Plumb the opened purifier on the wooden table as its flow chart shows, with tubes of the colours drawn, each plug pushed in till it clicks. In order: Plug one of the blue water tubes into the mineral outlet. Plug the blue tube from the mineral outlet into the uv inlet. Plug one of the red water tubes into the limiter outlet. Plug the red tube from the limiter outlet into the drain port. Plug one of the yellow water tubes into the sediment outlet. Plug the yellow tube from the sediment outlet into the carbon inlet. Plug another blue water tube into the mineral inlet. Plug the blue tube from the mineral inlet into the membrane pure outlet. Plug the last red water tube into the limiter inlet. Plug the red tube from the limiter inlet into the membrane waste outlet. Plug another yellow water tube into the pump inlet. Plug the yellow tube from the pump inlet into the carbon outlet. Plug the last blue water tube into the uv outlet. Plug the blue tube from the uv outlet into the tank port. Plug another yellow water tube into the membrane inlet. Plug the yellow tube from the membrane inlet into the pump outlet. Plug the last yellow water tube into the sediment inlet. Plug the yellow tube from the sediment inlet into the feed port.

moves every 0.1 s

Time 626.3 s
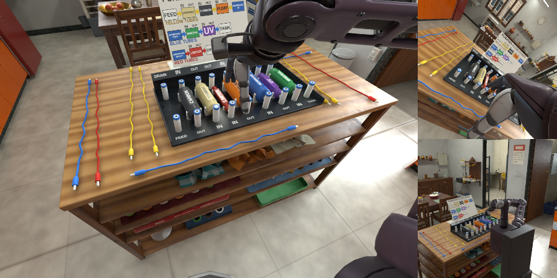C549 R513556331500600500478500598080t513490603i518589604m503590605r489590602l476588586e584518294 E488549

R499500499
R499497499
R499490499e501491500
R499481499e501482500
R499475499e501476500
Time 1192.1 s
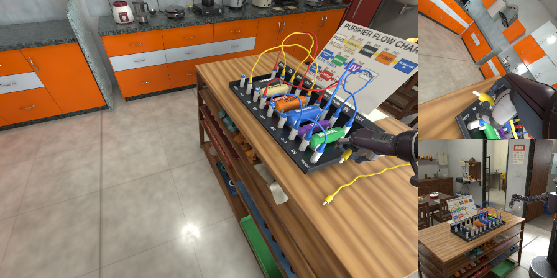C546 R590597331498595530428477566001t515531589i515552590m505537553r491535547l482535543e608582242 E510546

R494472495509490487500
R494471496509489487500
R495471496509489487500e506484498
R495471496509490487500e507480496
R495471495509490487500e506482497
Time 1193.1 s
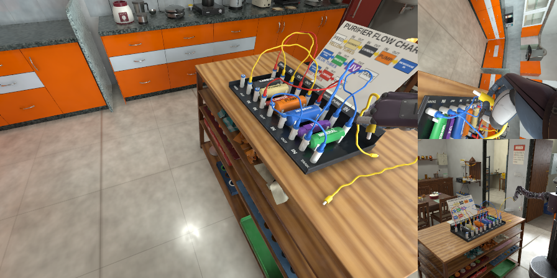C546 R586566328523574563405504530001t515531589i515552590m505537553r491535547l482535543e614565241 E510546

R495472495508490487500e503482498
R495473496508490487500e502483500
R495474496508491487500e501485501
R495477496507492488500e501487500
R496480497506493490500e501487499
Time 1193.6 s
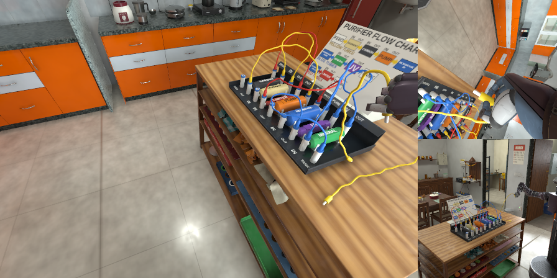C546 R585553326527559576404523516001t515531589i515552590m505537553r491535547l482535543e615557241 E510546

R496482497505494491500e501488499
R497484497504494492500e501489499
R497485497504495493500e501490499
R497485498504495493500e501492499
R496485498504495492500
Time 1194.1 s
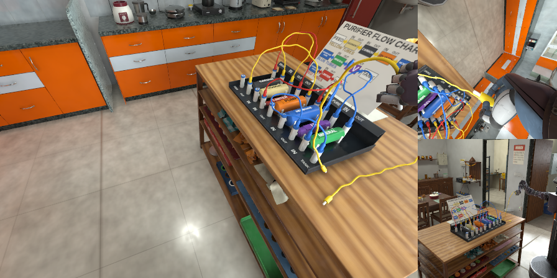C546 R584545325526549583407536509001t515531589i515552590m505537553r491535547l482535543e615552241 E510546

R496486498504495492500
R497486498504495493500
R497485498504495493500
R496485498503496494500
R496485497503496494500
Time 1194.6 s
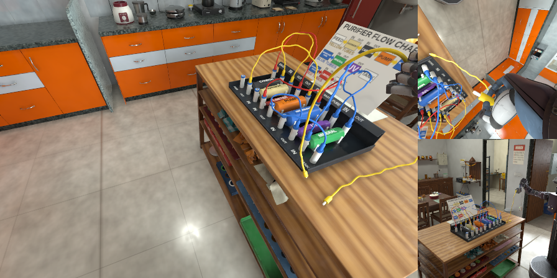C546 R582537324525540588412546504001t514531589i515552590m505537553r491535547l482535543e614550243 E510546

R497485498503496494500e500483492
R497485498503497495500e501478487
R498485496502498496500e500482491
R497485497502498497500t503516491i504482489r500501499e499489498
R496485498501498498500e499490499
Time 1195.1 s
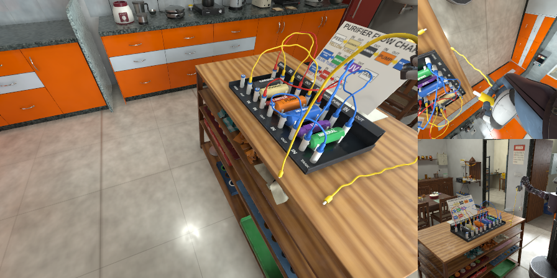C546 R582529323523535591415553501001t514531589i515552591m505538553r491536547l482535543e614542241 E510546

R496485498501499498500e498488500
R496484498e498488500
R497483497e498490501
R497481497e497487501
R496480497e497487501
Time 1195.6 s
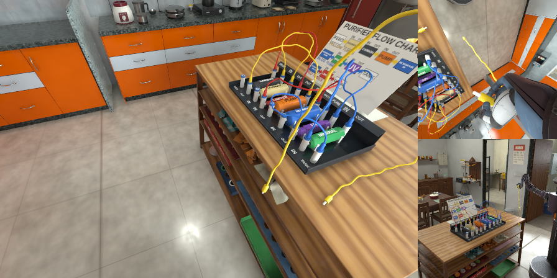C546 R580520322523534591416554501001t514531589i515551591m505538553r491536547l482535543e613535242 E510546

R496481497e496485501
R496483498e497487499
R497487498e497489499
R498492499e498493498
hold
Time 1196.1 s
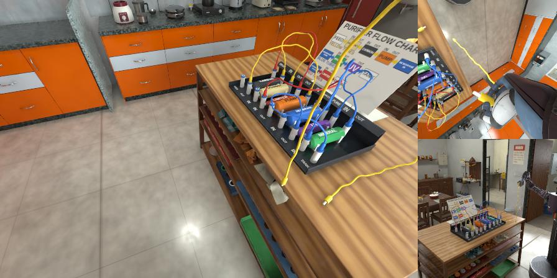C546 R580514321523534591416555501001t514531589i515551591m505538553r491536547l482535543e611529242 E510546

hold
R498499500
hold
hold
hold
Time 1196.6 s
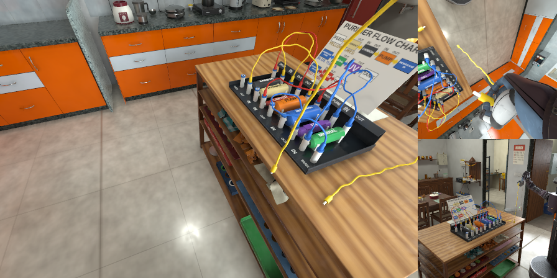C546 R579513321523534591416555501001t514531589i515551591m505538553r491536547l482535543e611529242 E510546

hold
hold
hold
hold
hold
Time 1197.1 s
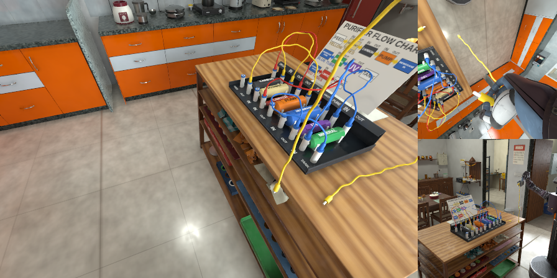C546 R579513321523534591416555501001t514531589i515551591m505538553r491536547l482535543e611529242 E510546

hold
hold
hold
hold
hold
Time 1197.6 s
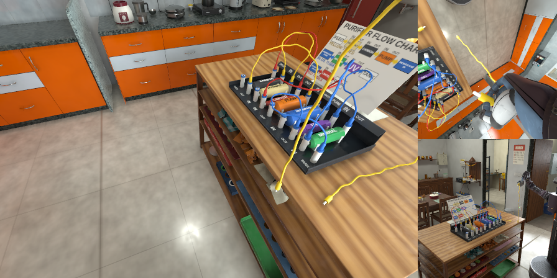C546 R579513321523534591416555501001t514531589i515551591m505537553r491536547l482535543e611529242 E510546

hold
hold
hold
hold
hold
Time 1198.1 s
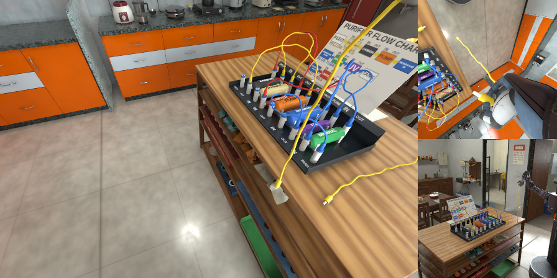C546 R579513321523534591416555501001t514531589i515551591m505538553r491536547l482535543e611529242 E510546

hold
hold
hold
hold
hold
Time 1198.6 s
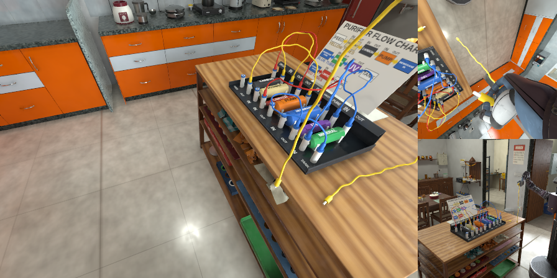C546 R579513321523534591416555501001t514531589i515551591m505538553r491536547l482535543e611529242 E510546

hold
hold
hold
hold
hold
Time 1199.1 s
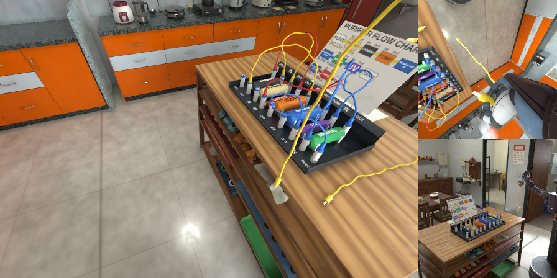C546 R579513321523534591416555501001t514531589i515551591m505538553r491536547l482535543e611529242 E510546

hold
hold
hold
hold
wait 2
B501502498
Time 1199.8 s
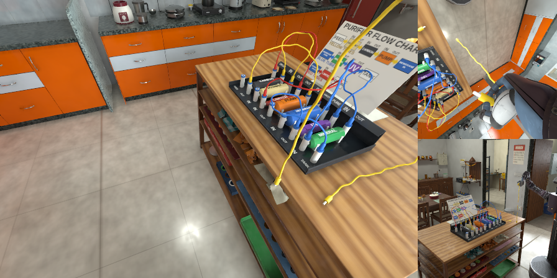C546 R579513321523534591416555501001t514531589i515551591m505538553r491536547l482535543e611529242 E510546

B504507494
B507513490
B510518486
B512522482
B515527478
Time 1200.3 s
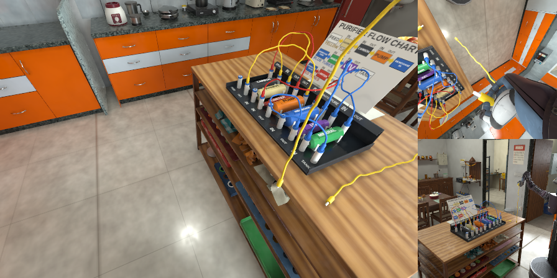C546 R579513321523534591416555501001t514531589i515551591m505537553r491536547l482535543e611528242 E510546

B518532474
B521536470
B523540467
B525545464
B527548461
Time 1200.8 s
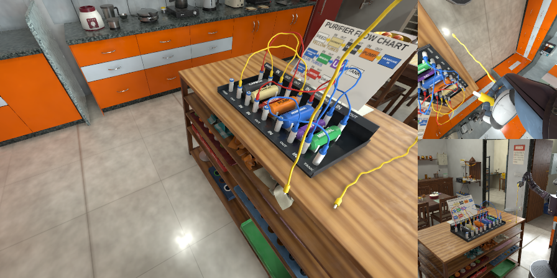C546 R579513321523534591416554501001t514531589i515551591m505538553r491536547l482535543e611529242 E510546

B530552457
B532555455
B534557453
B535559451
B536561449
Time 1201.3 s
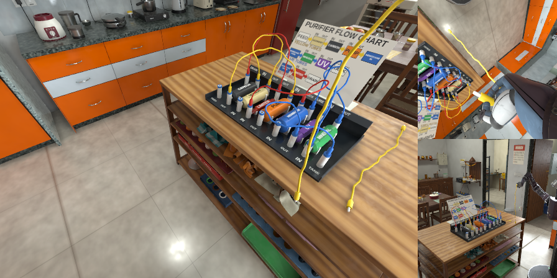C546 R579513321523534591416555501001t514531589i515551591m505538553r491536547l482535543e611529242 E510546

B538564447
Rt505516491i504483488 B539564447
B539566446
B539566445
B539566445
